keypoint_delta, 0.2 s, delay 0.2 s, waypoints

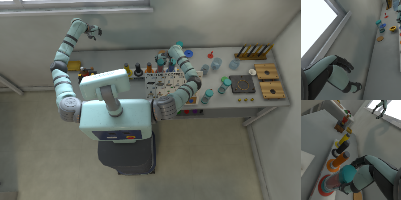R 71 1238 851, 1 100 -1, -90 1 43, 53, tips 13 10 105, 18 75 105, 4 76 105. L -381 1059 948, 0 100 0, -53 0 -85, 40, tips 13 -13 105, 18 -66 105, 4 -65 105. Base. Camera 1419, -1 92 40, 100 1 0

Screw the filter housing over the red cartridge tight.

R500501499453500478545499525t500510499i499489499m500493500 L500500501499501496504500503t500500500i500500501m500500500 B500500500
